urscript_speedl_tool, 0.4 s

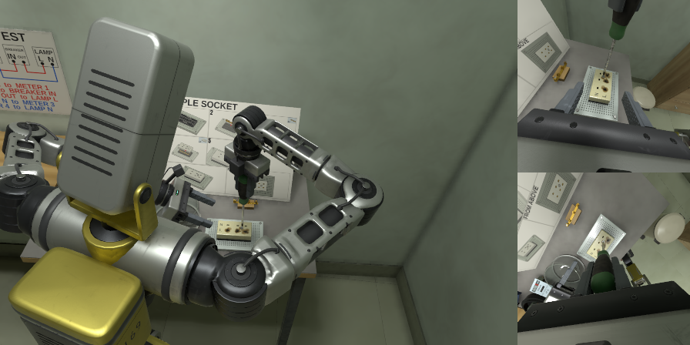R 22 723 717, 0 100 -1, 74 -1 -67, 29. L -71 826 719, 88 47 -1, -1 0 -100, 70. Base. Camera 925, 6 68 73, 100 -8 0

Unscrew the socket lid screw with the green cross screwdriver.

speedl(in_tool([0.000, -0.001, -0.001, 0.01, -0.02, 2.24]), a=5) # right
rq_move(255) # right
speedl(in_tool([0.000, 0.000, 0.000, 0.00, 0.00, 0.00]), a=5) # left
rq_move(93) # left
set_base([0.000, 0.000, 0.000])
